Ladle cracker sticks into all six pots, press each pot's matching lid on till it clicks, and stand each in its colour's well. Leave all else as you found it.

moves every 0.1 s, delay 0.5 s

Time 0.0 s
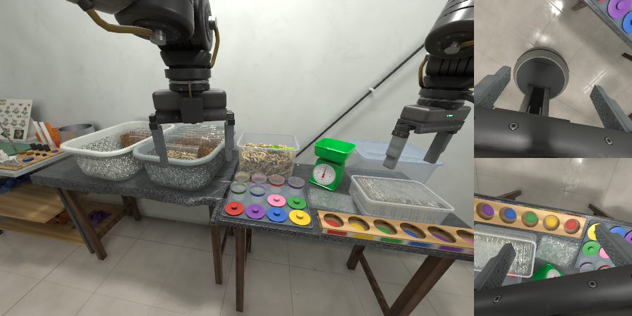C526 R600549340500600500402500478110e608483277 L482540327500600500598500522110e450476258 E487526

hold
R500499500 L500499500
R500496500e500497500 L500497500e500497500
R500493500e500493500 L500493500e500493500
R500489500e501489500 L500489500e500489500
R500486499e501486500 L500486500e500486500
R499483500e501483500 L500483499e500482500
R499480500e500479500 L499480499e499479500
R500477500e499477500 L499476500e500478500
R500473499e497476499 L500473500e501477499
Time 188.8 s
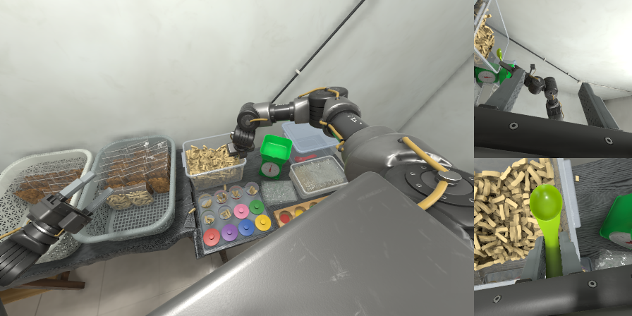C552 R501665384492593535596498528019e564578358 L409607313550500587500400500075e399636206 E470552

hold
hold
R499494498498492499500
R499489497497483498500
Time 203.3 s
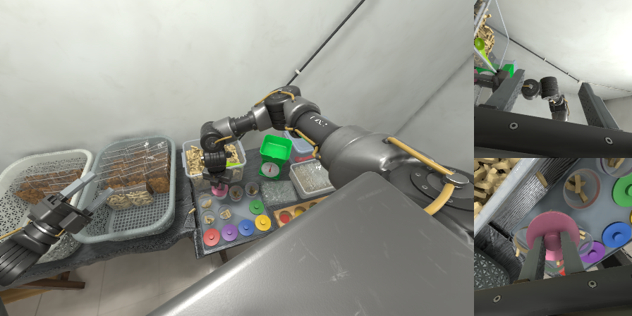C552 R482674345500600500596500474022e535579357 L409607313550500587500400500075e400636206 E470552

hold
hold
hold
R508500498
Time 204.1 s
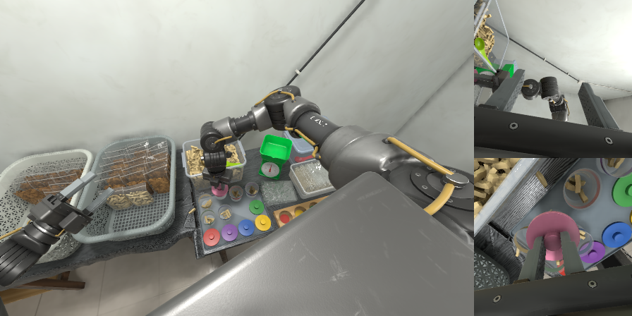C552 R482674345500600500596500474022e535579357 L409607313550500587500400500075e400636206 E470552

R555502482
R555503482
R556503482499500499500
R556503482e549498494
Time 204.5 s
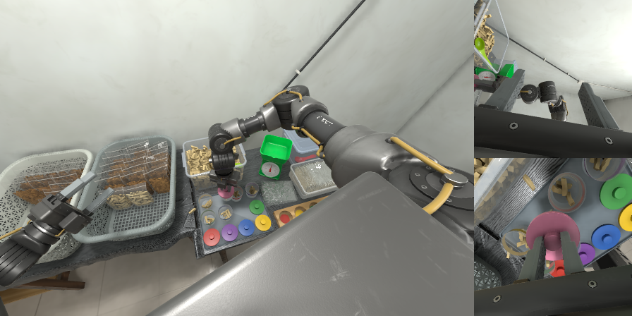C552 R497674340500600501596501474022e546579358 L409607313550500587500400500075e400636206 E470552

R556502483
R556502483500499500500
R556502483
R556502485
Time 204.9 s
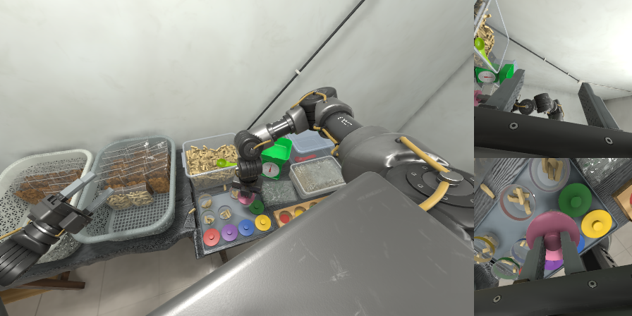C552 R517675334500600500597500474022e567581357 L409607313550500587500400500075e400636206 E470552

R556502489
R555502498
R556502506
R557502511
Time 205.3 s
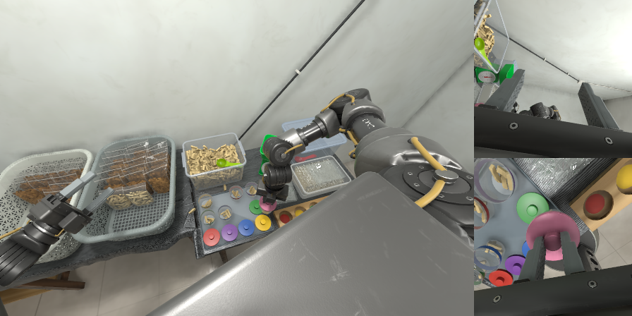C552 R539676327500600500597500475022e589579352 L409607313550500587500400500075e399636206 E470552

R557502513
R557501514
R557501514
R557501514
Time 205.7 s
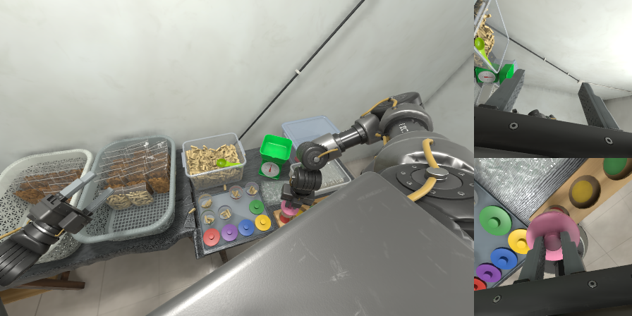C552 R562677325500600500597500475022e613573340 L409607313550500587500400500075e399636206 E470552

R556501513
R557501514
R556501514
R557501514
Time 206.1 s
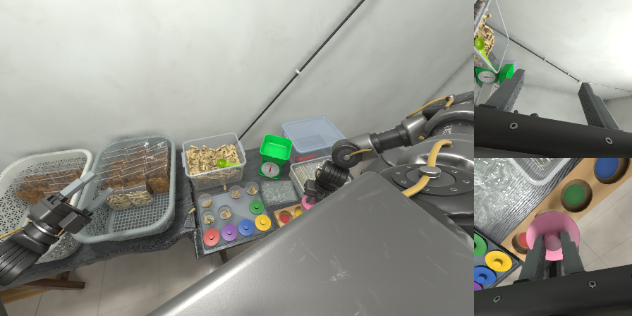C552 R589678332500600500597500475022e629563326 L409607313550500587500400500075e399636206 E470552

R556501513
R557501514
R556502514
R555502513
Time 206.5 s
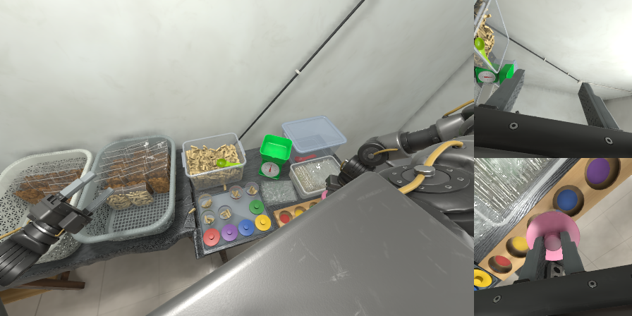C552 R612678337500600500597500475022e636556317 L409607313550500587500400500075e399636206 E470552

R552501512
R539500510
R526500507
R513500503
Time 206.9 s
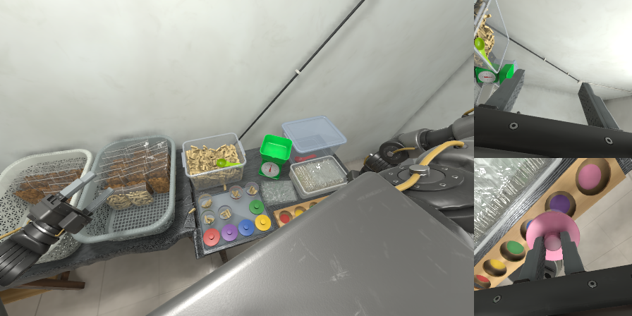C552 R632679342500600500597500475022e637553314 L409607313550500587500400500075e399636206 E470552

hold
hold
hold
hold
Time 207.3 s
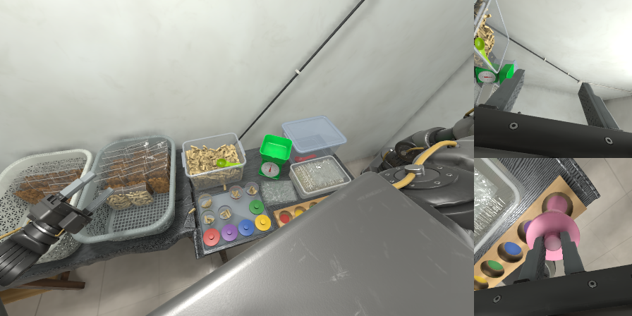C552 R649679346500600500597500475022e636555315 L409607313550500587500400500075e399636206 E470552

R500505503
R500511506
R500518506
R500521505
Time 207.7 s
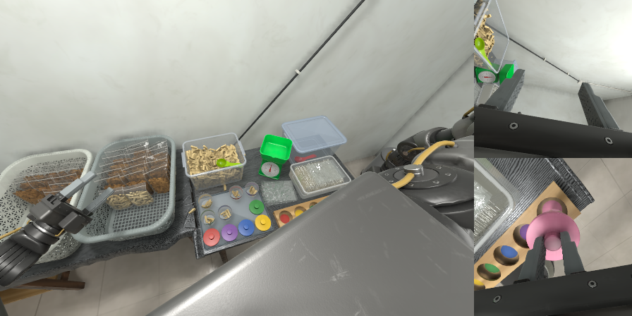C552 R650679346500600500597500475022e637555316 L409607313550500587500400500075e399636206 E470552

R500522503
R500520501
R500515499
R500509499
R500504500
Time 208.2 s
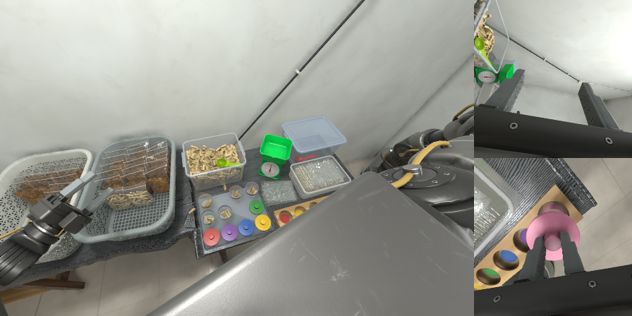C552 R650685348500600500597500475022e634562320 L409607313550500587500400500075e399636206 E470552

hold
hold
hold
R499502500500500500512
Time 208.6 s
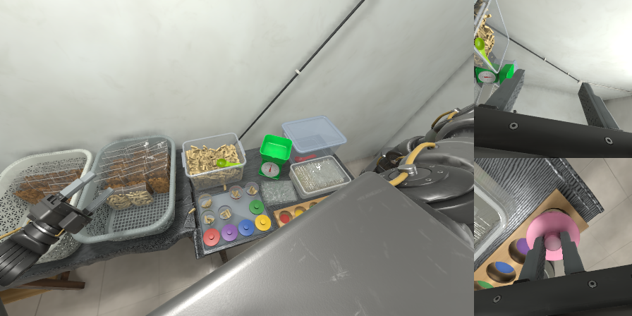C552 R650692349500600500597500474022e631567322 L409607313550500587500400500075e399636206 E470552

hold
hold
hold
R500496500
R500490500
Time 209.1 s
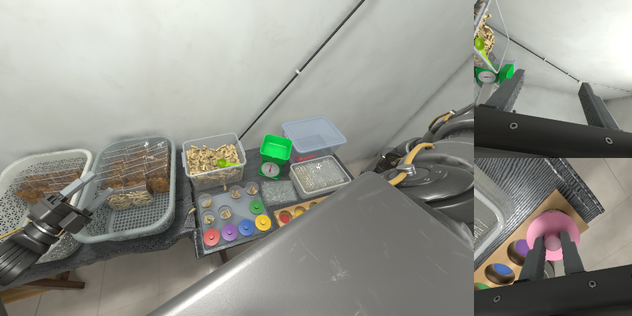C552 R651692349500600501597500474024e631567322 L409607313550500587500400500075e400636206 E470552

R497484499
R491478498
R478479494
R465486491
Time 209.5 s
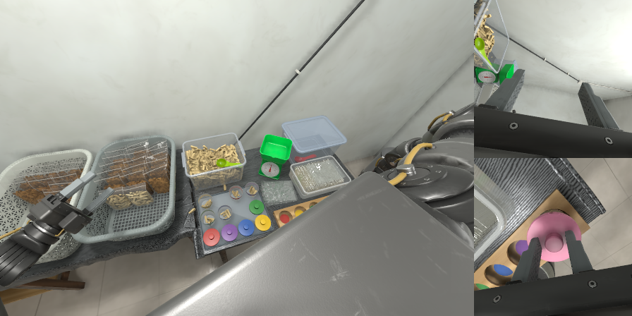C552 R650692349500600500597500474034e631567322 L409607313550500587500400500075e399636206 E470552

R454495488
R449499487
R446501486
R446501487
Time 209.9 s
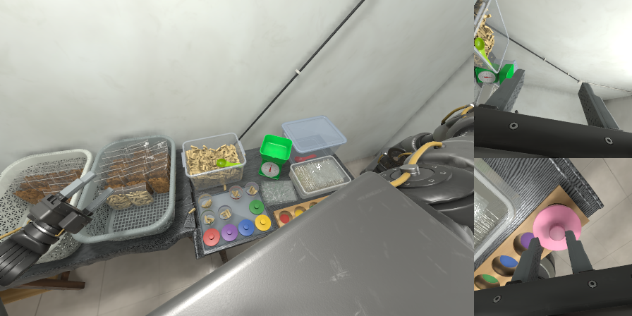C552 R646685348500600501597500474034e634560318 L409607313550500587500400500075e399636206 E470552

R445501486
R446501486
R445501485
R447501486
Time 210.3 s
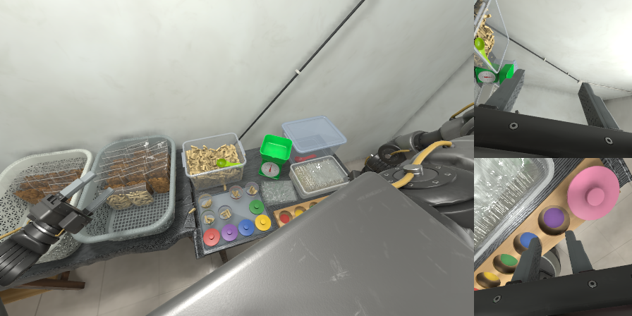C552 R626684343500600501597500474034e635557317 L409607313550500587500400500075e399636206 E470552

R445502486
R446502487e480520521
R446501486e475521524
R446500487
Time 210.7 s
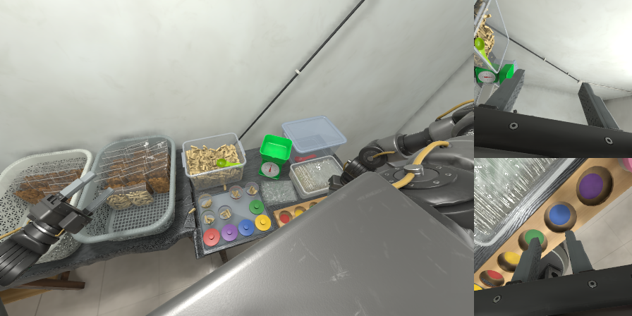C552 R601684336500600501597500474034e633561321 L409607313550500587500400500075e399636206 E470552

R446501486
R445501486
R446502486
R446502486
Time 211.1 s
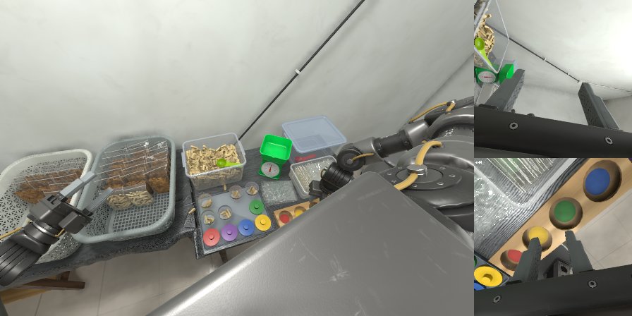C552 R582685332500600501597500474034e625569329 L409607313550500587500400500075e399636206 E470552

R447502485e445526525
R447502485e440524523
R446503485e437523519
R447503484e435521514
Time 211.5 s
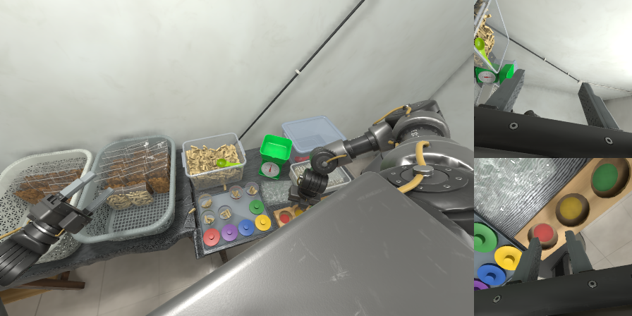C552 R560685326500600501597500474034e610580339 L409607313550500587500400500075e399636206 E470552

R448503484
R447503484
R447503485
R446503484e433507500
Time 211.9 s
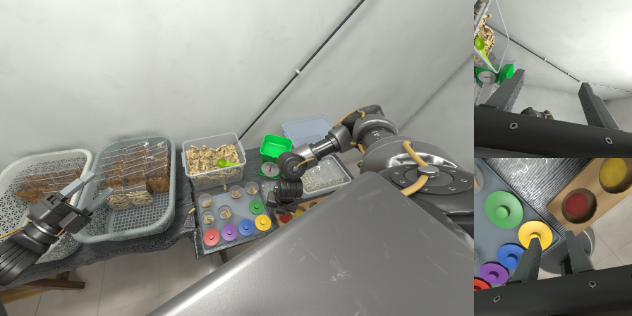C552 R535686319500600500597500475034e587590348 L409607313550500587500400500075e399636206 E470552

R448503484e434500499
R450503485e440500494
R459503488
R470501491
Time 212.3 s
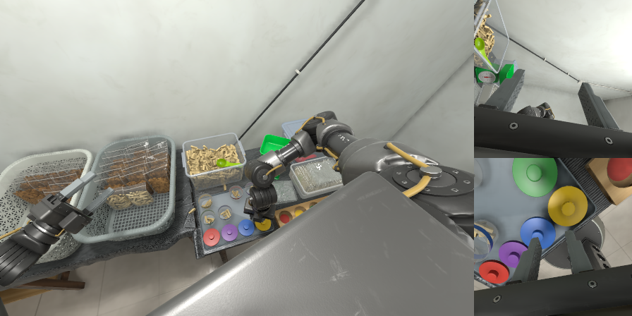C552 R516687314500600500597500474034e561597351 L409607313550500587500400500075e400636206 E470552

R484500495499500500500
R493500498
hold
hold
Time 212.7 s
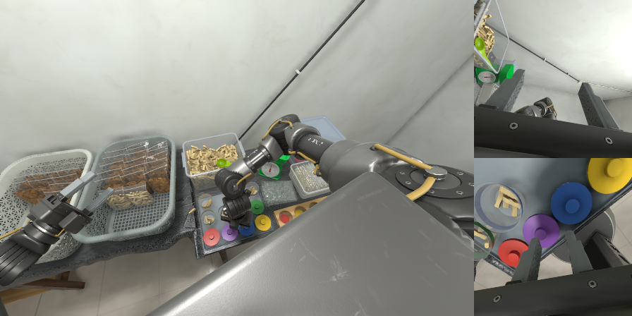C552 R497689308500600500597500474034e537598348 L409607313550500587500400500075e400636206 E470552

hold
R502507500
R503516500
R503526501
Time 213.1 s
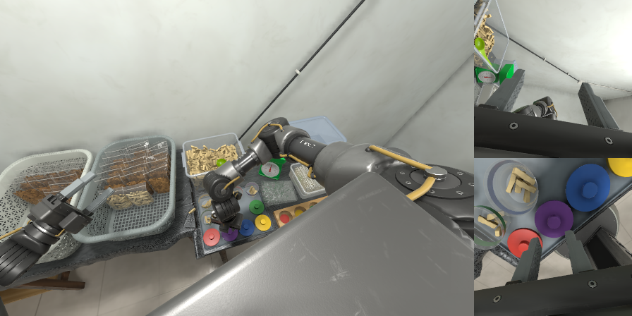C552 R492689307500600500597500474034e532599347 L409607313550500587500400500075e399636206 E470552

R502531501
R501530501
R500524500
R500517499
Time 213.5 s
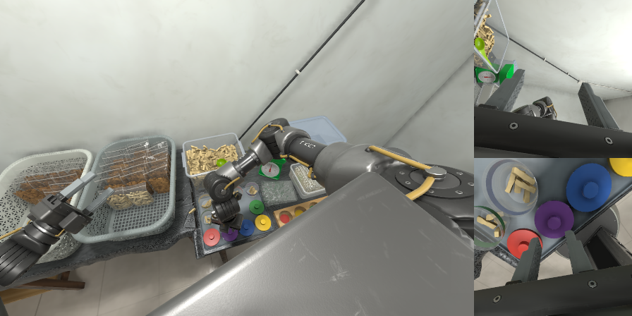C552 R493692307500600500597500474034e534601346 L409607313550500587500400500075e400636206 E470552

R500510499
hold
hold
hold
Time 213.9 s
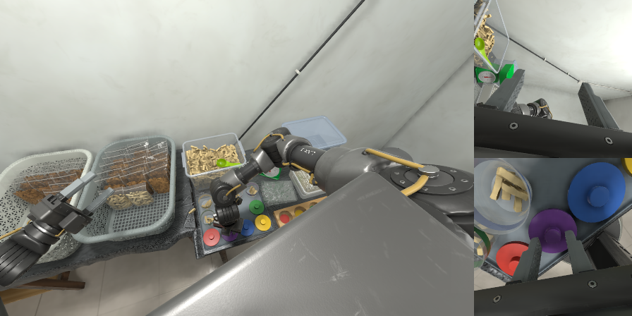C552 R493705307500600500597499474034e536607342 L409607313550500587500400500075e400636206 E470552

R500500501500500500466
hold
hold
hold
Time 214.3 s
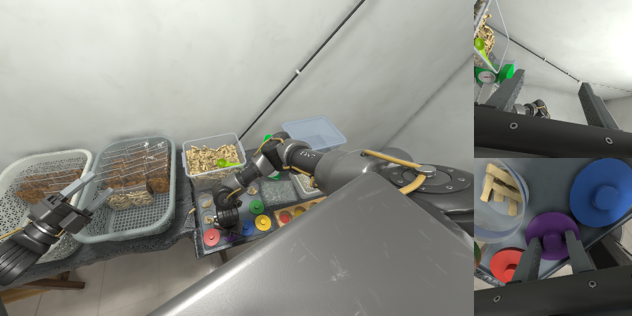C552 R493706307500600500597500474034e536608341 L409607313550500587500400500075e400636206 E470552

R500495500
R500488500
R500476500e497487509
R501462499e494479514
R502454502e494473517
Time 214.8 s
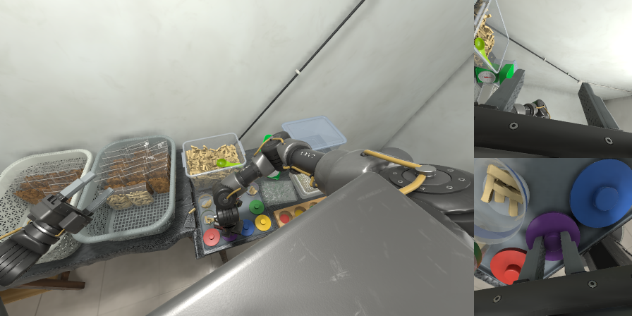C552 R493706307500600500597500474022e536608341 L409607313550500587500400500075e400636206 E470552

R505455508e494466519
R511465519e504464521
R519481531500500500500e523470520
R525494541e540480516
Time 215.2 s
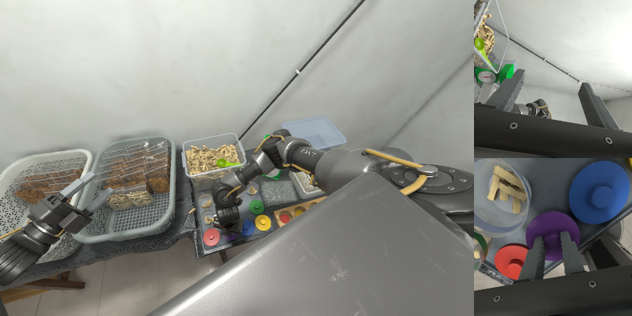C552 R493700307500600500597500474022e535603345 L409607313550500587500400500075e400636206 E470552

R528500547
R529503549
R529503550e548491504
R527503548
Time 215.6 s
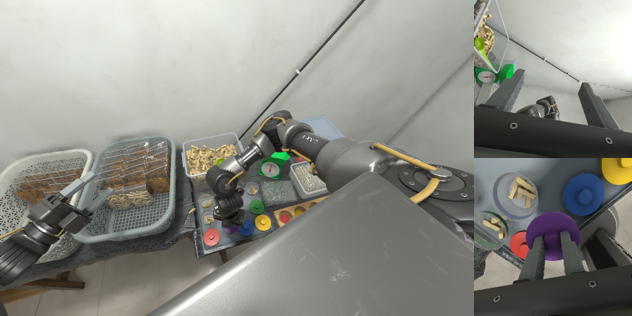C552 R496683312500600500597500474022e538590353 L409607313550500587500400500075e400636206 E470552

R527503547
R523502540
R517501528
R510501516
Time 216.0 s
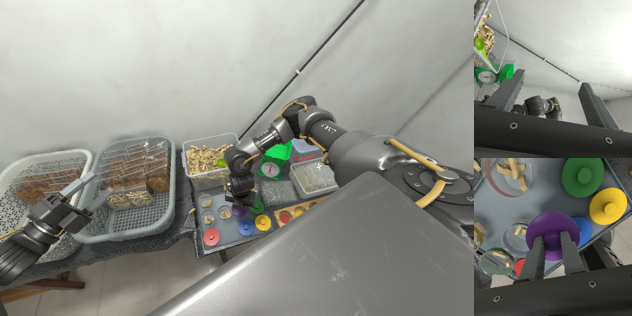C552 R507683331500600500597500474022e557585356 L409607313550500587500400500075e399636206 E470552

R504500507
R500500502501500500500
hold
R500500499
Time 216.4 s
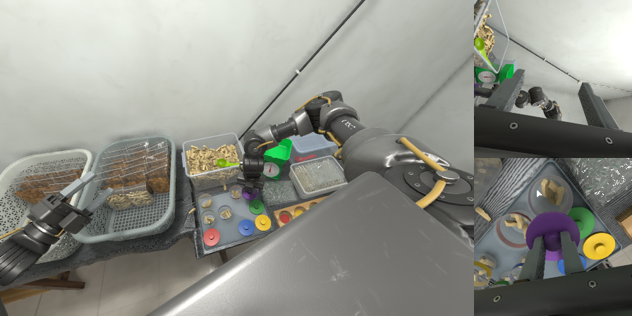C552 R518685349500600500597500474022e569582356 L409607313550500587500400500075e399636206 E470552

hold
hold
hold
hold
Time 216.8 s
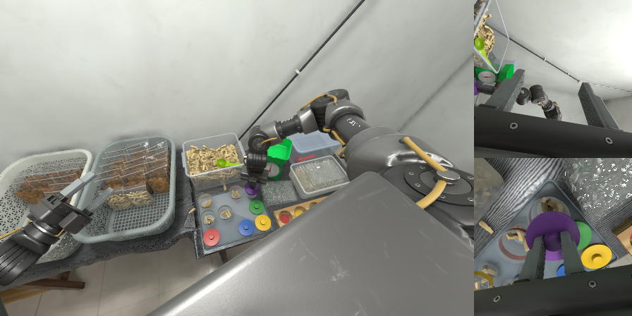C552 R519685351500600500597501474022e570581357 L409607313550500587500400500075e400636206 E470552

hold
hold
hold
hold
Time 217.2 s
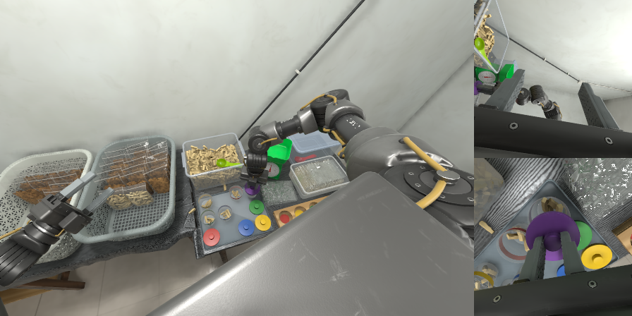C552 R519685351499600500597501474022e570581357 L409607313550500587500400500075e399636206 E470552

R501504507497500500500
R502509514495500500500
R502512513496501501500
R501512507498500501500
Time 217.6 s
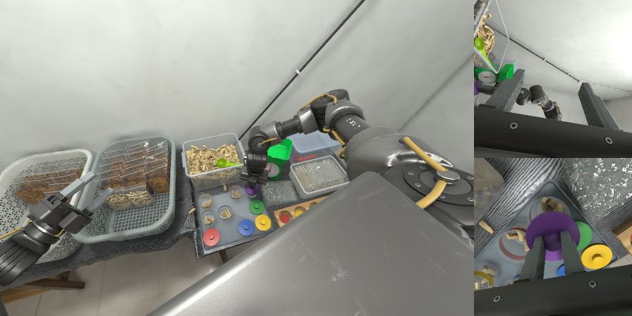C552 R519685351500600500597501474022e570581357 L409607313550500587500400500075e400636206 E470552

R500510502
R500509500
R500509500
R500509500
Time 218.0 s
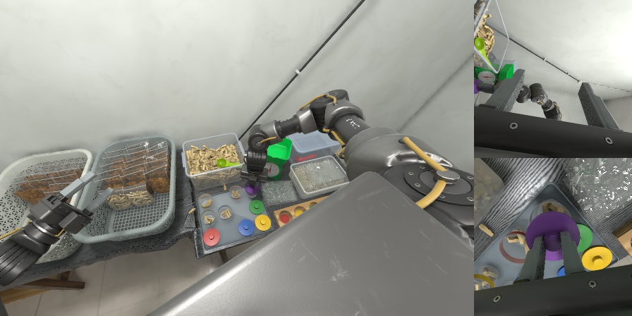C552 R520687355500600496597499474022e570582356 L409607313550500587500400500075e400636206 E470552

R500510500
R501510500
R501510500
R501508500
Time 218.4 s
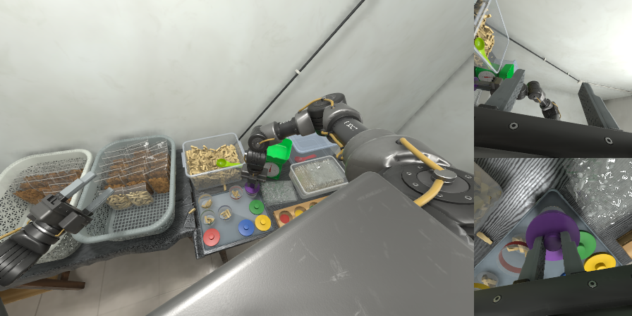C552 R520692356499600495597500474022e569585356 L409607313550500587500400500075e400636206 E470552

R501501500
R501491500
R501474500
R501458500e508473508
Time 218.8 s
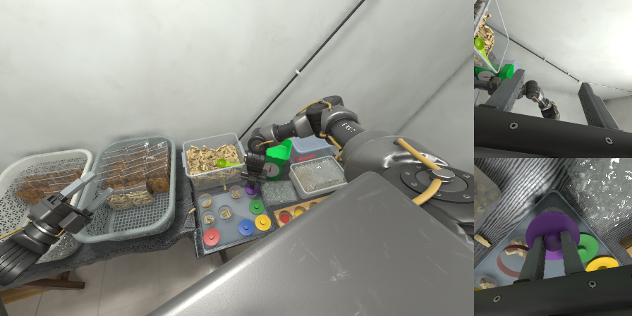C552 R519693357499600495597500474022e568586356 L409607314550500587500400500075e400636207 E470552

R500454499
R500461499500500499500
R500477500
hold
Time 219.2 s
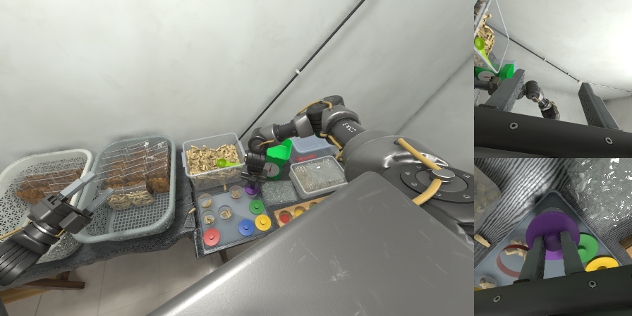C552 R520689355499600495597500474022e570583355 L409607313550500587500400500075e400636205 E470552

hold
hold
hold
hold
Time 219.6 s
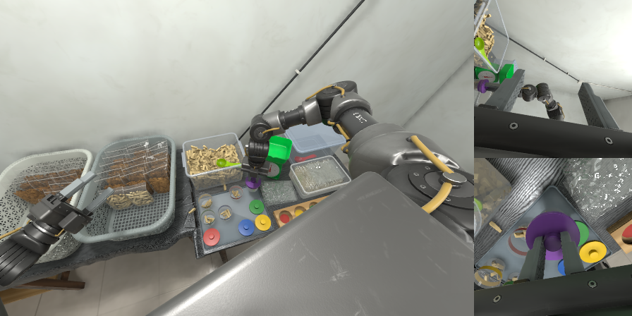C552 R520674356499600496597500474022e573574359 L409607313550500587500400500075e399636206 E470552

hold
hold
hold
hold
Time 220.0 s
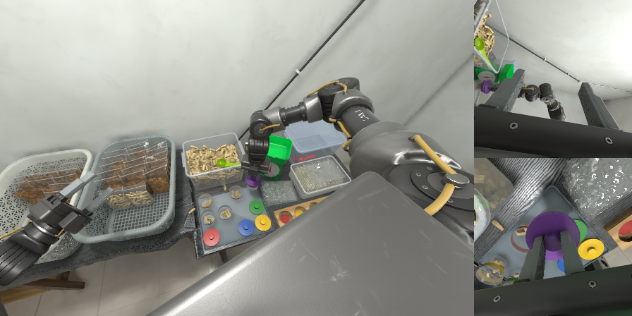C552 R520674356499600495597500474022e573573358 L409607313550500587500400500075e399636206 E470552

hold
hold
hold
hold
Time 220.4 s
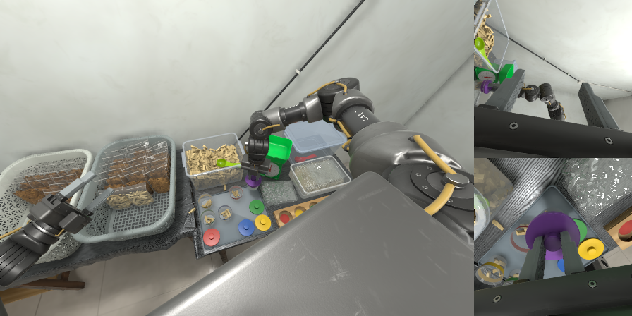C552 R520674356499600495597499474022e573574358 L409607313550500587500400500075e399636206 E470552

hold
R505500495
R511501488
R521502478
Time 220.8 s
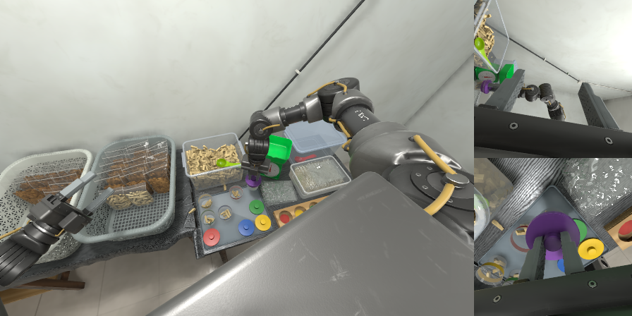C552 R520674356499600495597500474022e573574358 L409607313550500587500400500075e399636206 E470552

R529503470
R535503465500500499500
R537504463
R538504461501500499500e531502488
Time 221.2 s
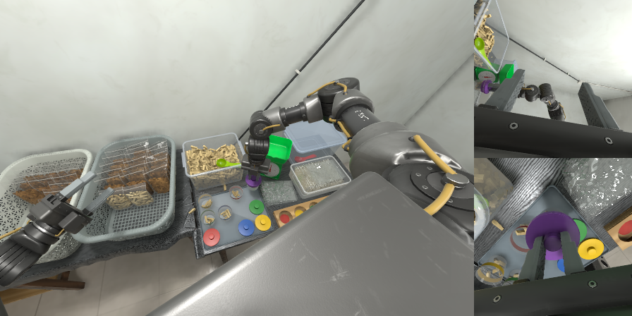C552 R521674355499600495597499474022e575574358 L409607313550500587500400500075e400636206 E470552

R538504462e531502486
R540503466e534499484
R541503474
R546503486
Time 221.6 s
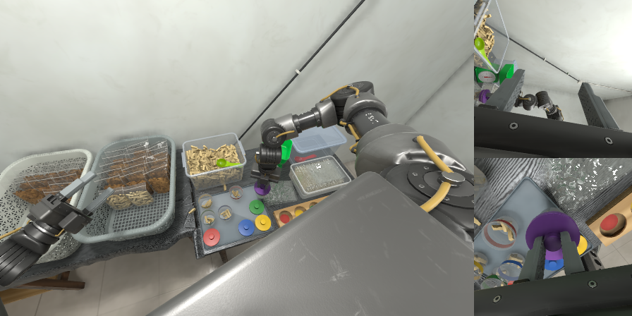C552 R535675341500600496597499474022e586575354 L409607313550500587500400500075e399636206 E470552

R549503498
R552502506
R552502510
R553501512
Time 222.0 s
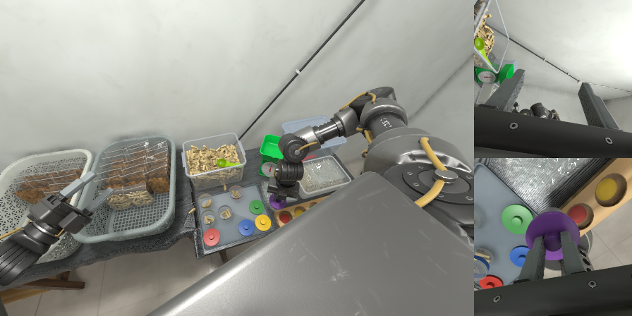C552 R551677327501600497597498474022e601575347 L409607313550500587500400500075e400636206 E470552

R553501512
R553501512
R553502512
R552502512
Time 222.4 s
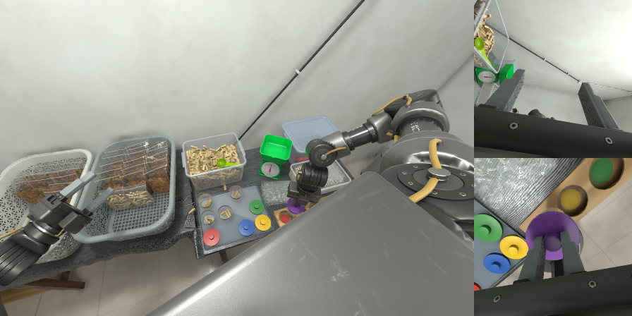C552 R569678327501600497597498474022e619569335 L409607313550500587500400500075e399636206 E470552

R553502511
R553502511
R553502511501500499500
R550501511
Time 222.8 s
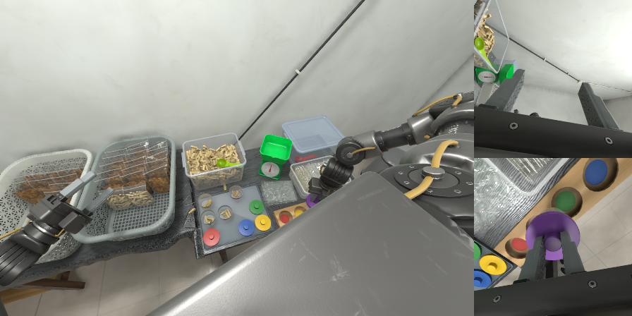C552 R591678332501600496597499474022e631561324 L409607313550500587500400500075e399636206 E470552

R547501510
R535501508
R523501505
R511500503
